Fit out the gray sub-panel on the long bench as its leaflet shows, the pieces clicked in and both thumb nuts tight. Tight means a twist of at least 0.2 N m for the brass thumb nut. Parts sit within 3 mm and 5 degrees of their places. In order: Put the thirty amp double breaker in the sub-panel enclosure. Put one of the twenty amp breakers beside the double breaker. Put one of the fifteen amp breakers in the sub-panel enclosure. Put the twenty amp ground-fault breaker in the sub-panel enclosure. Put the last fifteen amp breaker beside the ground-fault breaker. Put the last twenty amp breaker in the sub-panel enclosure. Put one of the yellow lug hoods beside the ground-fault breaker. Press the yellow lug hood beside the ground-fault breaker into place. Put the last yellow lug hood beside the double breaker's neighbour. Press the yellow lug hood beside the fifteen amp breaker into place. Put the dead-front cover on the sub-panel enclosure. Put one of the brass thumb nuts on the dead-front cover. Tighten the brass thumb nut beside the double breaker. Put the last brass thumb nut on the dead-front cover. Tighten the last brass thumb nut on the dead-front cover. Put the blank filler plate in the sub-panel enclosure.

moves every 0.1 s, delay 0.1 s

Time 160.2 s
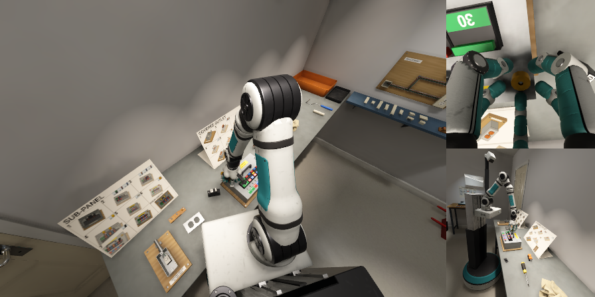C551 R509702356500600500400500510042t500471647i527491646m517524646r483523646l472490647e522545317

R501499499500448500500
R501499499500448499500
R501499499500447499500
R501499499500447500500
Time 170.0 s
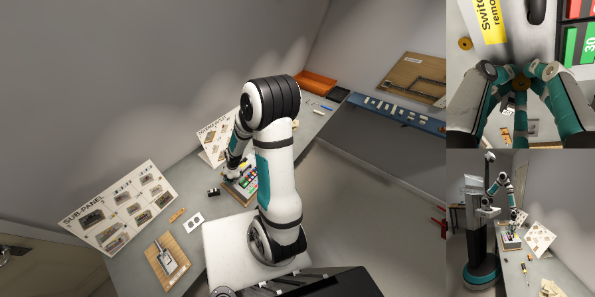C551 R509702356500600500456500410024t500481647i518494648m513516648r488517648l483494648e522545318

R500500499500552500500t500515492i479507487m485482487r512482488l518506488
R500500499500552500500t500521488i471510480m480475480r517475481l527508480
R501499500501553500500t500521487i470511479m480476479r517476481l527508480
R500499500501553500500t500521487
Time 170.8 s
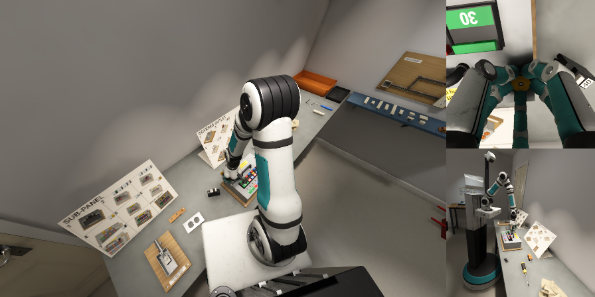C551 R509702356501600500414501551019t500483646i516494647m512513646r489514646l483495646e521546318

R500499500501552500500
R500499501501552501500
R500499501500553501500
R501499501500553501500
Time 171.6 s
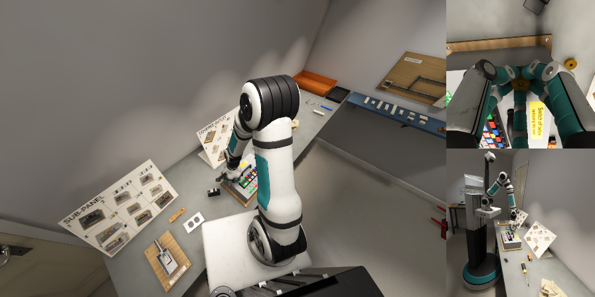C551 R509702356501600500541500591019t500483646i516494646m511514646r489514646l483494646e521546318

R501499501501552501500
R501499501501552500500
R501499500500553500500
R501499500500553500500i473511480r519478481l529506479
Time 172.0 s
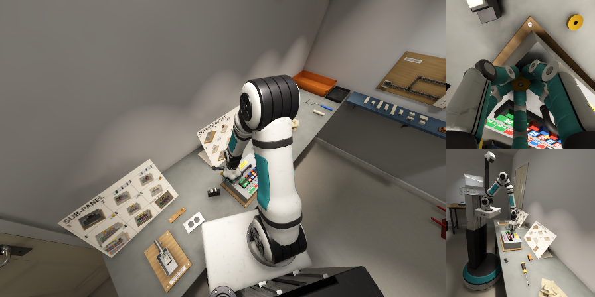C551 R509702356500600500596500528019t500483646i516495646m511514647r488514646l483494646e521546318

R502499500501552500500
R502499500501552500500
R501499500501553501500
R501499500500553501500
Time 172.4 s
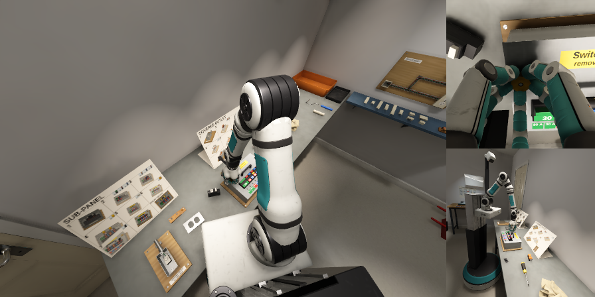C551 R509702356500600500592500461019t500483646i516495646m511514647r488514646l483494646e521546318

R502499500500552500500
R501499500500547500500
R501499499501529500500i472509480m480478480r521478481
hold
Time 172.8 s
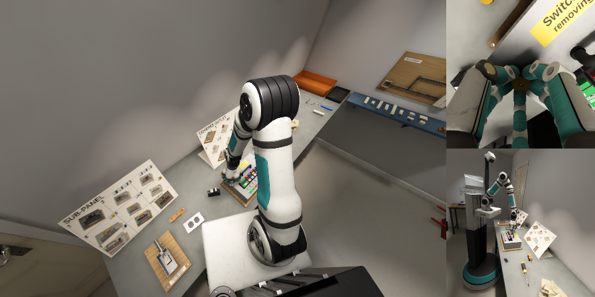C551 R509702356500600501551500414019t500483646i516496646m510515647r488514646l484493646e521546318

Rt500517489i475506484m483480483r519482484l525506483
Rt500514492i479505488m485483487r517486488l520506487
hold
Ri480505488m486484488r515485489
Rt500507497i490502495m493492495r508493495l510503495
R501499499500498500500t500500499i499500500m500499500r500499500l501500500
R501499499500496500500t500499500i501500500m500500499r500501500l500499500
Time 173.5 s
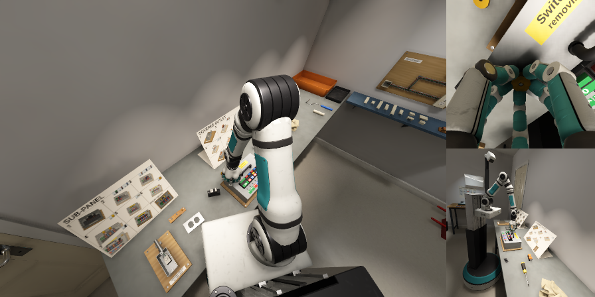C551 R509702356501600500552500414022t500482647i517495647m511516647r487514647l483493647e521546318

R501500499500495501500m500500499l500500499
R501500499500496501500t500500499i500500499m500500499r500501499l500500499
R501500499500496500500t500499499i501499499m500501499r500501499l499500499
R501499499500484500500t500495500i505497500m503504500r498504500l495499500
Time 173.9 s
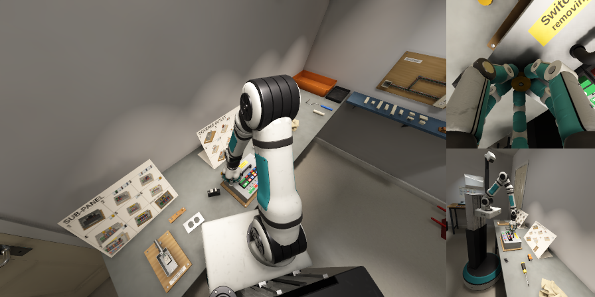C551 R509702356500600500557500418025t500481646i519495647m512517647r486516647l482492646e521546318

R501499499500464500500t500490500i510495499m506507500r496508500l491498500
R501499499500452500500t500491501l491498501
R501499499500448500500i505498500r498505500
R501499499500448500500m501501500l497500500
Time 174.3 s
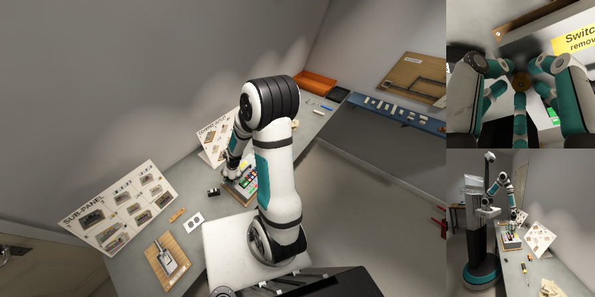C551 R509702356500600500594500467042t500471647i528491646m517524647r483523647l473491647e521546318

R502499499500448500500
R502499499500448500500
R501499499500448500500
R501500499500448500500
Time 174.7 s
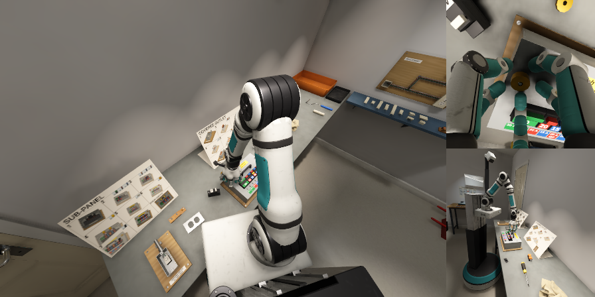C551 R509702356500600500591500542043t500471647i528491647m517524647r483524647l472491646e521546318

R501500500500448500500
R501499500500448500500
R501499499500448500500
R501499499500448500500
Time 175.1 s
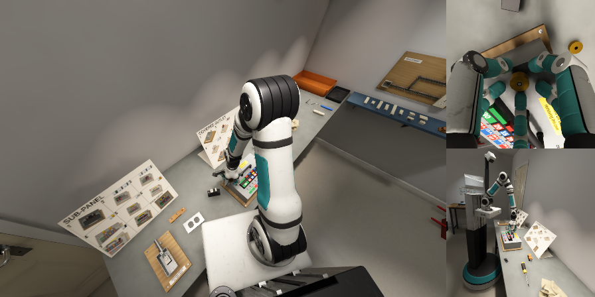C551 R509702356500600500536500593043t500471647i528491647m517524647r483524647l472491646e521546318

R501499499500448500500
R501499499500448500500
R501499499500447500500
R501499499500447500500
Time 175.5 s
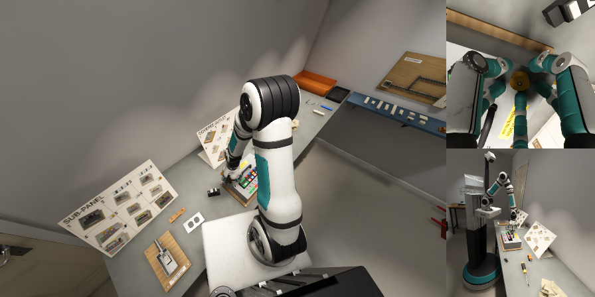C551 R509702356500600500460500592043t500471647i528491647m517524647r483524647l472491646e521546318

R501499499500448499500
R501499499500448499500
R501500499500448500500
R502500500500448500500
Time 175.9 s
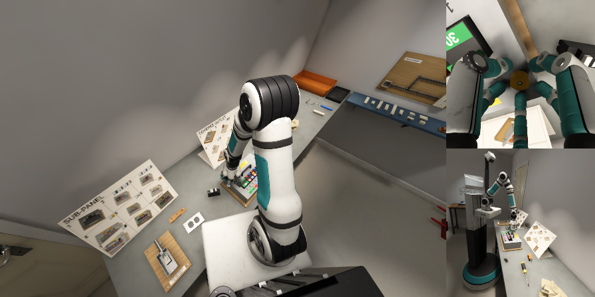C551 R509702356500600500407500538043t500471647i528491647m517524647r483524647l472491646e521546318

R502499499500448500500
R501499499500448500500
R501499499500448500500
R501499499500448500500
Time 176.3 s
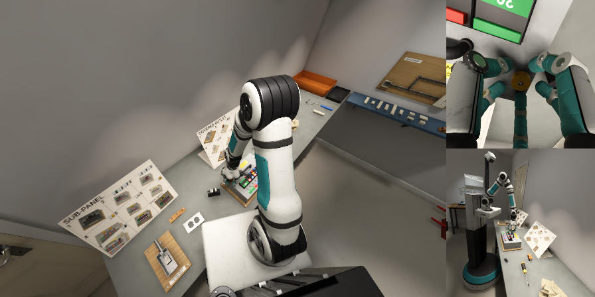C551 R509702356500600500407500463043t500471647i528491647m517524647r483524647l472491646e521546318

R501499499500448500500
R501499499500454500500
R501499499500473500500
hold
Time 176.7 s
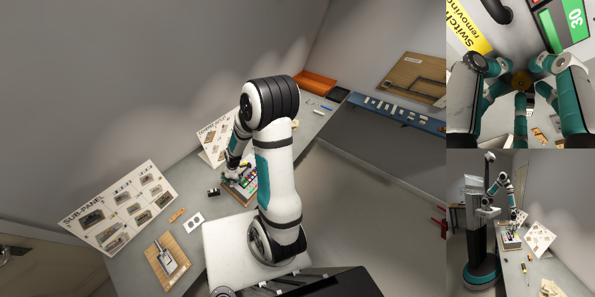C551 R509702356500600500446500416043t500471647i528491647m517524647r483524647l472491646e521546318

hold
hold
hold
R501500500500502500500t500503500i498501500m498498500r502498500l502501500
R501500500500503500500t500506500i494502500m496495500r504495500l505502500
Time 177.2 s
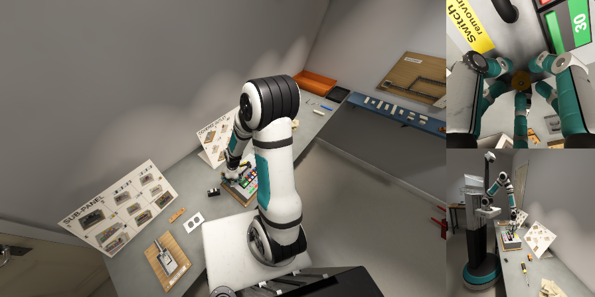C551 R509702356500600500446500416042t500471647i528491647m517523647r483523647l472491646e521546318

R501499499500504500500t500509500i491503500m495492500r505492500l508503500
R501499499500508500500t500511500i489503500m494491500r506491500l510503500
R502499499501524500500i489503500r506491500l511503500
R502499499501542500500t500503500i494502500m498497500r504495500l505502500
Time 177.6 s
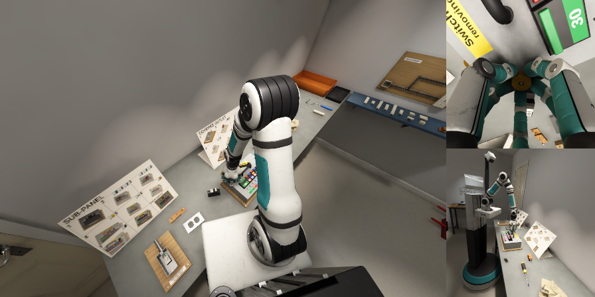C551 R509702356501600500431501427023t500481648i519493648m512516648r489515648l482494647e521546318

R501500499500551501500t500503498i497502498m498497498r502498498l501500499
R501500499500553501500t500510495i487505492m491488492r508489492l511503493
R501500499500553500500t500518490i477509485m485480485r514480485l522507486
R500500499500553500500t500523486i470511478m481474478r518474478l529509479
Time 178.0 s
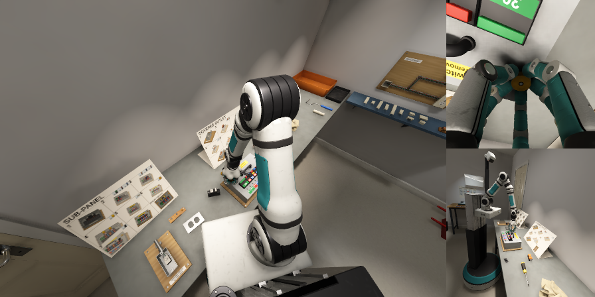C551 R509702356500600500400500495020t500482647i517493647m511515647r490515647l483495646e521546318

R500499500500553500500i471512479m482475479l528508480
R501499500500553500500m482476480r517475479
R500499499501553501500i472513479
R500499499501553501500l527508481
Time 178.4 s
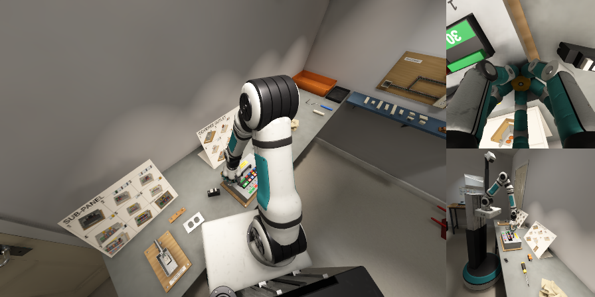C551 R509702356500600500426500567019t500483647i516493647m510514647r490514647l483494646e521546318

R500499500500553500500
R500499500500553500500
R500499500501553500500
R500499500501553501500
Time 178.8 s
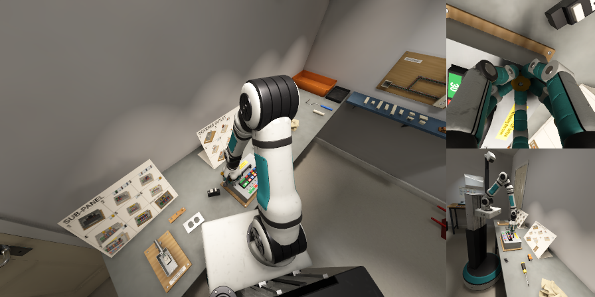C551 R509702356501600500495500600019t500483647i516493647m510514647r490514647l484494646e521546318

R500499500501553501500
R500499500500553500500i473514480r515474479l527509481
R500499500500553500500i474516479r513472479l527507481
R500499501501554500500i474518480m479478480l528504482
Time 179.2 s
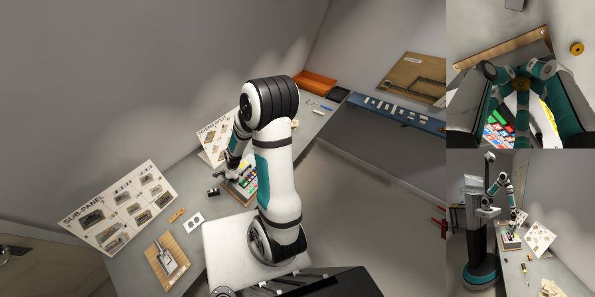C551 R509703356501600500566500575019t500483647i515490646m514512647r494517646l483498646e521546318

R500499501501552501500i475519480m477480480r510470479l528501482
R501499500501545501500i478521481m476483481r507468479l530496481
R502498499500537500500i480522482m475486482r505466479l532491481
R501499500500527500500i481524482m473487482l532488481
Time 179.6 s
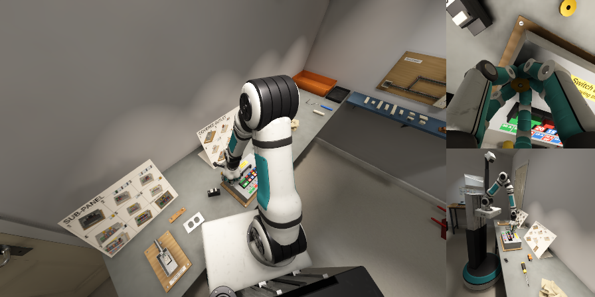C551 R509703356500600500599500514019t500483647i512489645m515508646r495518646l482503645e521546318

R501499499500519500500i481525482m472488482r504465478l532487481
R501499499501510500500m471488482l532486481
R501499499
R501499498500501500500m473487482l533493479
